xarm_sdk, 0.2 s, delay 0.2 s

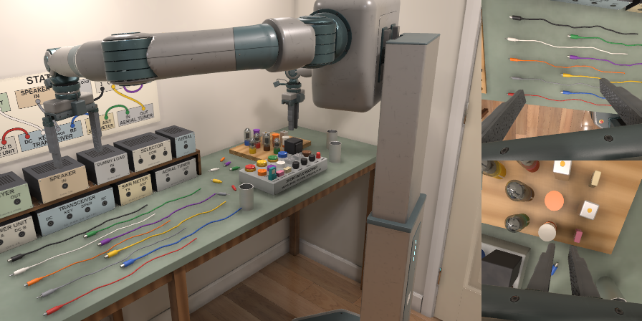R 477 -547 946, 0 1 -100, -11 -99 -1, 24. L 653 501 1143, 0 0 -100, 0 -100 0, 128. Base. Camera -340 1255 1577, 49 -79 -37, -86 -51 -3
right.set_servo_cartesian([477.2, -547.0, 945.7, -179.2, 0.3, -6.4])
right.set_gripper_position(157)
left.set_servo_cartesian([652.8, 500.8, 1142.9, -180.0, 0.1, 0.1])
left.set_gripper_position(850)
base.move(0.0, 0.0, 0.0)

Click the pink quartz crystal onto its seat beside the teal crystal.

right.set_servo_cartesian([485.9, -583.7, 902.1, -180.1, -0.1, -11.4])
left.set_servo_cartesian([652.9, 500.6, 1142.9, -180.0, 0.0, 0.1])
